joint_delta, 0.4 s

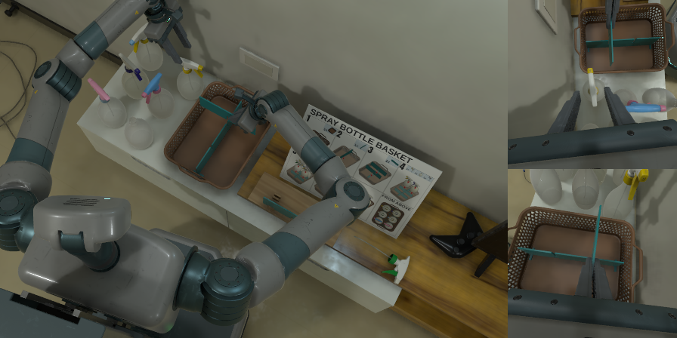R joints 59 32 -75 90 -103 59 -27, 648 -47 108, 11 51 -86, 98 -21 0, 3. L joints 68 22 -53 61 -106 96 -64, 755 158 226, -3 -30 -95, -99 11 0, 51. Torso joints 396. Base. Camera -51 -336 1687, 33 10 -94, 32 -95 1

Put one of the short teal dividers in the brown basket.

R481497495489489482490497
